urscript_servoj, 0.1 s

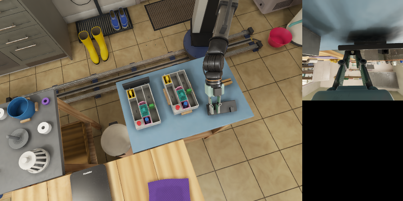R joints 13 83 124 146 28 -42 -39, 920 -130 43, 72 15 -68, -21 98 0, 16. Torso joints 651. Base. Camera 1183 -360 882, -34 -9 -94, -7 100 -7
servoj([0.2303, 1.4551, 0.124, 0.146, 0.4863, -0.7383, -0.6835])
rq_move(212)
set_torso([0.651])
set_base([0.000, 0.000, 0.0000])

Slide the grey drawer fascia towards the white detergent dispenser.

servoj([0.2367, 1.4914, 0.136, 0.159, 0.4347, -0.9309, -0.7263])
rq_move(254)
